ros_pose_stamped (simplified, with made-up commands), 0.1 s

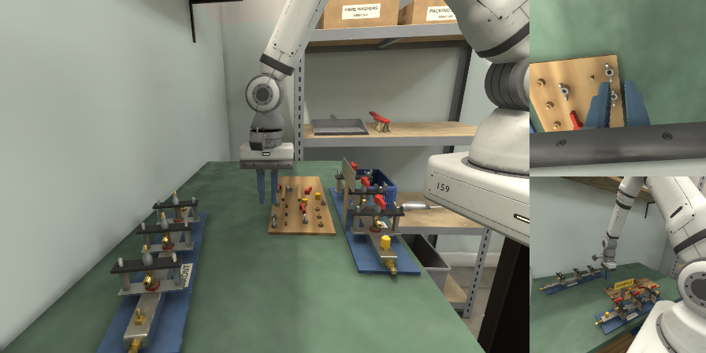R 497 -183 81, 0 0 -100, 93 -35 0, 15. Base. Camera 643 373 320, -23 -92 -31, -97 25 -3
pose: {position: {x: 0.4974, y: -0.1831, z: 0.0814}, orientation: {x: 0.823, y: 0.568, z: 0.001, w: 0.000}}
gripper: {position: 0.0151}
base: {forward: 0.0000, left: 0.0000, turn_left: 0.000}

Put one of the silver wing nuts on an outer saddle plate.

pose: {position: {x: 0.4858, y: -0.1811, z: 0.0723}, orientation: {x: 0.794, y: 0.607, z: -0.004, w: -0.001}}
